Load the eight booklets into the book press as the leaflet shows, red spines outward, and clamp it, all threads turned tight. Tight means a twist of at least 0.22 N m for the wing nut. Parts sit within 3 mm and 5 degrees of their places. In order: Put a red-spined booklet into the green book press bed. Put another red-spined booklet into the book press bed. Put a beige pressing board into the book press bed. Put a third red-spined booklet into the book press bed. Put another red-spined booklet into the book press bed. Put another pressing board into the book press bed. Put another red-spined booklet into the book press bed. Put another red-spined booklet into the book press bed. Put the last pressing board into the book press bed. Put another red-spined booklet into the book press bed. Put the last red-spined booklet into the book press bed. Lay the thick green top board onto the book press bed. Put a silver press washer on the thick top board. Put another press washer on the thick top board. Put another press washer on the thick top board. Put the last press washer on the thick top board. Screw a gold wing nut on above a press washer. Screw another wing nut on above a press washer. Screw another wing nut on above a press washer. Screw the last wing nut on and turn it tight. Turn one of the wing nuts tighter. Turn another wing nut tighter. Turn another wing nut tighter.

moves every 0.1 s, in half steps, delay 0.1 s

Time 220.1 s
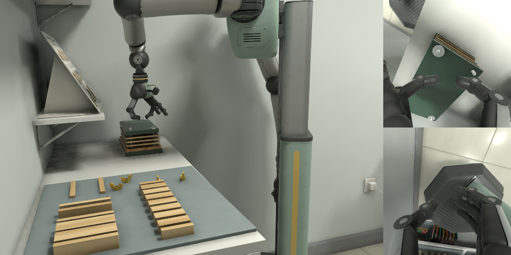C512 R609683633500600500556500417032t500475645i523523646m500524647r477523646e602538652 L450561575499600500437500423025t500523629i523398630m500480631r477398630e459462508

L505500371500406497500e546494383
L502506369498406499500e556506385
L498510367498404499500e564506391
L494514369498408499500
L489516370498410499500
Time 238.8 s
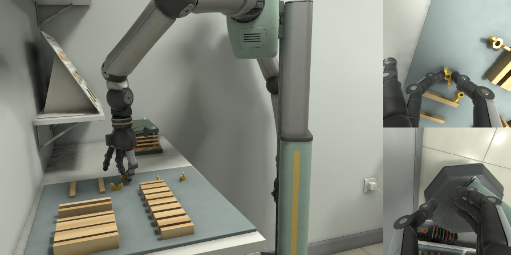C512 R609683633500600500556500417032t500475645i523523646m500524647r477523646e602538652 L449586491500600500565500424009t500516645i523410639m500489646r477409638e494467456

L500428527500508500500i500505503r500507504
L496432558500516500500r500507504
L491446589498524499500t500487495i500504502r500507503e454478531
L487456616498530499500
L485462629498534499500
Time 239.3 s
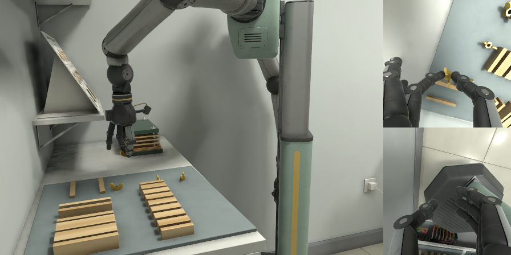C512 R609683632500600500556500417032t500475645i523523646m500524647r477523646e602538652 L448570502500600501555501417009t500516645i523416642m500489646r477419644e492461457

L488464636500536500500i500503501r500501501
L488464631500534500500e426482585
L488462631501536498500e429480594
L490462630501536498500i500502501e437482600
L490462630500534500500e444478605
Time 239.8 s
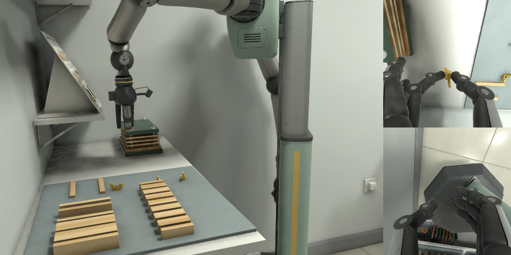C512 R609683633500600500556500417032t500475645i523523646m500524647r477523646e602538652 L443560538500600500525500403009t500516645i523421644m500489646r477422645e471457479

L489466624500532500500
L488476614502530501500
L496496583502524501500
L500516539
L501522508
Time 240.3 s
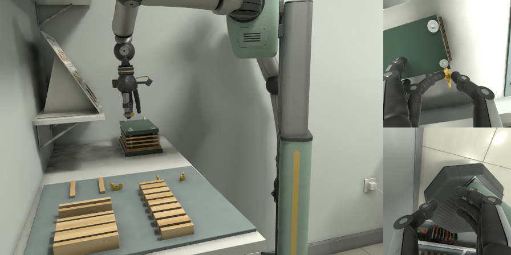C512 R609683633500600500556500417032t500475645i523523646m500524647r477523646e602538652 L439553569500600500497500400009t500516645i523422645m500489646r477422645e460454505

hold
hold
hold
hold
hold
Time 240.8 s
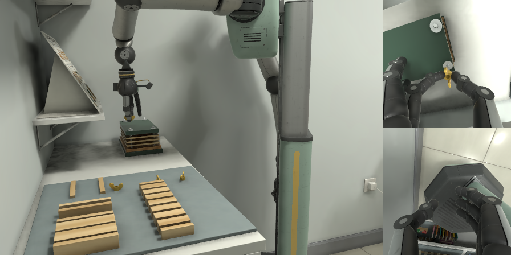C512 R609683633500600500556500417032t500475645i523523646m500524647r477523646e602538652 L439556570500600500496500400009t500516645i523422645m500489646r477422645e459456506

hold
L501500496
hold
hold
L503498500
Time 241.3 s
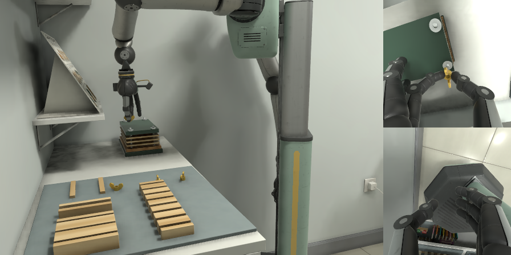C512 R609683633500600500556500417032t500475645i523523646m500524647r477523646e602538652 L439557569500600500496500400009t500516645i523422645m500489646r477422645e459456506

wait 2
L503502500
L503508500
L504516501
L503522502
L502522501
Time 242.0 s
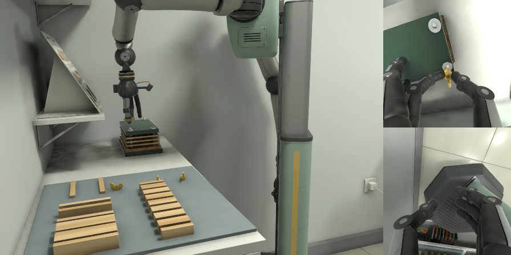C512 R609683633500600500556500417032t500475645i523523646m500524647r477523646e602538652 L439559569500600500496500400009t500516645i523422645m500489646r477422645e459457506

L503520500
L503516500
L503512500
L503506500
L503504500
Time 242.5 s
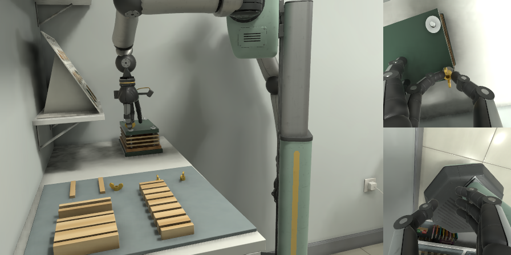C512 R609683633500600500556500417032t500475645i523523646m500524647r477523646e602538652 L439564569500600500496500400009t500516645i523422645m500489646r477422645e459461507

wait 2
Lt500491497m500514494
Lt500497499m500505498
L502500501500496500500t500501500m500499500
L502498501500492500500
L499496502500486500500t500501500e497496505
